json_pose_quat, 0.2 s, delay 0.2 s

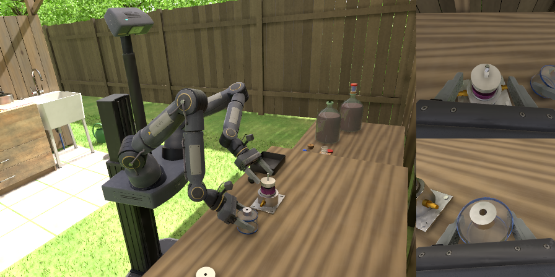R 539 -229 887, 79 20 -57, 24 -97 0, 75. L 554 -42 968, 75 -35 -56, -42 -91 0, 78. Base. Camera 753 -1051 1560, -36 85 -37, 93 36 -8
{"right": {"position": [0.539, -0.229, 0.887], "rotation": [0.056, -0.880, -0.110, -0.458], "gripper": 0.075}, "left": {"position": [0.554, -0.042, 0.968], "rotation": [0.100, 0.863, -0.190, 0.458], "gripper": 0.078}, "base": [0.000, 0.000, 0.000]}

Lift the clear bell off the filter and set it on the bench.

{"right": {"position": [0.538, -0.229, 0.882], "gripper": 0.100}, "left": {"position": [0.572, -0.050, 0.955]}}
